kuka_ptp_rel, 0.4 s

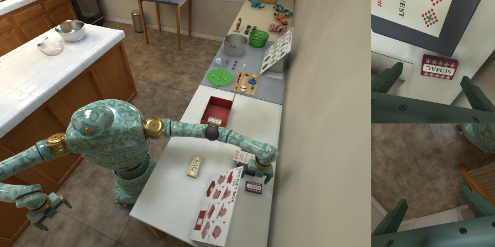R joints 126 61 -91 130 139 -115 61, 439 -245 121, 14 0 -99, -70 71 -10, 101. L joints 85 78 -45 46 123 -124 -20, 450 712 72, 17 -10 -98, 48 88 0, 110. Torso joints 188. Base. Camera 749 282 1030, -61 13 -78, 21 98 -1

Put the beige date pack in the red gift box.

R: PTP_REL {A1 0.10, A2 0.06, A3 0.02, A4 0.15, A5 0.08, A6 -0.03, A7 0.11}
L: PTP_REL {A1 -0.76, A2 -4.53, A3 0.23, A4 -6.55, A5 -6.18, A6 6.27, A7 -2.75}
